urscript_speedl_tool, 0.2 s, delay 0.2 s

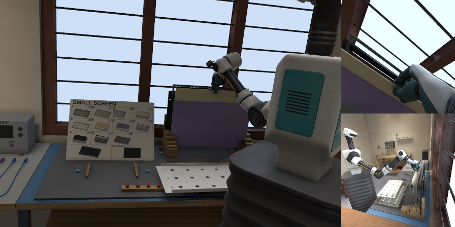R 256 253 1538, -4 98 21, -17 -21 96, 0, tips 15 38 124, 23 52 126, 6 52 125, -10 42 56, -22 42 51. Base. Camera 1433, 2 25 97, 100 -8 0

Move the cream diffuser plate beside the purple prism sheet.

speedl(in_tool([0.000, 0.000, 0.000, 0.00, 0.00, 0.00]), a=5)
rq_move(213)
set_thumb([0.000, -0.024, 0.000])
set_index([0.002, 0.038, 0.000])
set_middle([0.000, 0.032, 0.001])
set_ring([0.001, -0.009, 0.012])
set_little([-0.004, 0.002, 0.007])
set_base([0.000, 0.000, 0.00])
